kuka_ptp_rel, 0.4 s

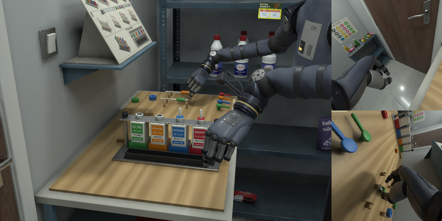R joints -21 61 13 82 112 -53 -123, 444 -528 61, 55 -14 -82, 25 97 0, 17, tips 15 24 125, 15 70 125, 6 43 74, -10 40 66, -21 39 60. L joints 78 82 -94 124 32 -72 106, 500 410 203, 24 -5 -97, -69 -71 -14, 0, tips 15 -37 124, 17 -57 126, 6 -44 74, -10 -40 66, -21 -39 60. Torso joints 779. Base. Camera 628 1144 610, -3 -94 -35, -100 4 -1

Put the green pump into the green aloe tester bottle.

R: PTP_REL {A1 8.48, A2 -2.04, A3 -6.43, A4 -6.20, A5 -1.33, A6 -1.19, A7 -2.59}
R: GRIP(6.1)
R: SET_thumb({thumb_x 0.2, thumb_y 8.7, thumb_z 0.1})
R: SET_index({index_x 0.8, index_y -6.7, index_z 0.1})
L: PTP_REL {A1 0.00, A2 0.10, A3 0.00, A4 0.08, A5 -0.03, A6 0.03, A7 0.01}
L: GRIP(0.2)
